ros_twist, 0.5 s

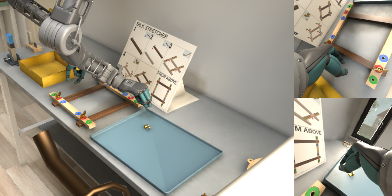R 175 -280 862, 37 -31 -88, 36 -82 44, 0, tips 15 35 125, 17 52 126, 6 43 75, -10 40 66. L -8 79 862, -40 14 -90, -85 31 43, 10, tips 15 -29 124, 16 -64 125, 6 -43 74, -10 -40 66. Base. Camera -451 -1297 1599, 45 74 -51, 85 -52 0

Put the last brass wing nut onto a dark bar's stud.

right_twist: {linear: {x: 0.000, y: 0.000, z: 0.000}, angular: {x: 0.00, y: 0.00, z: 0.00}}
right_gripper: {position: 0.029}
right_thumb: {thumb_x: 0.000, thumb_y: -0.041, thumb_z: -0.001}
right_index: {index_x: -0.004, index_y: 0.053, index_z: -0.002}
right_middle: {middle_x: 0.000, middle_y: 0.000, middle_z: 0.000}
right_ring: {ring_x: 0.000, ring_y: 0.000, ring_z: 0.000}
left_twist: {linear: {x: 0.000, y: 0.000, z: 0.000}, angular: {x: 0.00, y: 0.00, z: 0.00}}
left_gripper: {position: 0.010}
left_thumb: {thumb_x: 0.000, thumb_y: 0.000, thumb_z: 0.000}
left_index: {index_x: 0.000, index_y: 0.000, index_z: 0.000}
left_middle: {middle_x: 0.000, middle_y: 0.000, middle_z: 0.000}
left_ring: {ring_x: 0.000, ring_y: 0.000, ring_z: 0.000}
cmd_vel: {linear: {x: 0.000, y: 0.000}, angular: {z: 0.000}}
